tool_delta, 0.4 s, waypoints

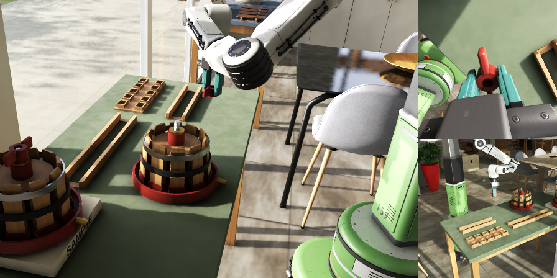R 44 516 1311, 0 100 0, -81 0 58, 34. Base. Camera 692, 3 47 88, 100 -7 0

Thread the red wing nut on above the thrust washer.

R610469470501500472466 B500500500
